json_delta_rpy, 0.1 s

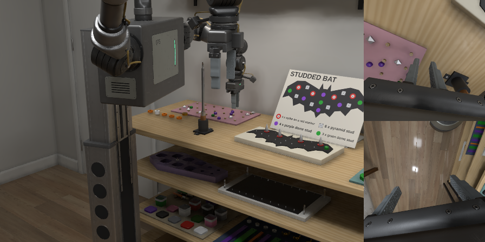R 477 -416 450, 0 0 -100, 0 100 0, 110. L 221 596 102, 0 0 -100, -12 -99 0, 24. Base. Camera 804 -1465 679, -37 88 -29, 92 38 -2

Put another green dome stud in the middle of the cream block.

{"left": {"position": {"x": -20.3, "y": 12.4, "z": 0.3}, "rotation": {"roll": -0.1, "pitch": -0.1, "yaw": -1.0}}}
